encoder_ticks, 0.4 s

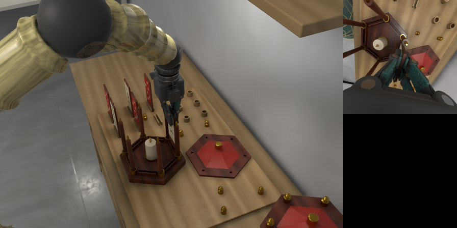R joints 130 26 28 100 -52 -51 -35, 770 -207 188, 0 -1 -100, 97 -25 0, 5. Torso joints 641. Base. Camera 274 -974 974, 41 64 -65, 81 -58 -5
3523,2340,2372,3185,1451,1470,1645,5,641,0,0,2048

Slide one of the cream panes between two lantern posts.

3520,2341,2371,3185,1449,1473,1640,0,641,0,0,2048
